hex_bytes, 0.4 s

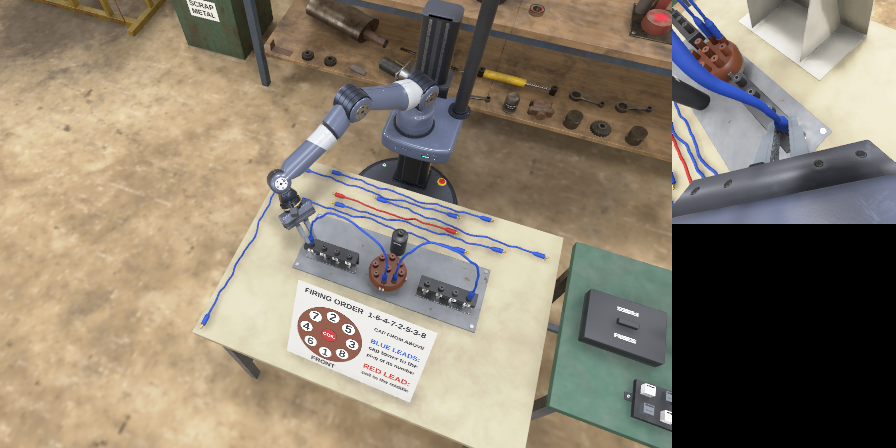R -128 1391 730, 40 76 -52, -79 0 -61, 15. Base. Camera 1529, -3 87 49, 100 3 0

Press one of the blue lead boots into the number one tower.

79F7F187B800800800FF4800800800
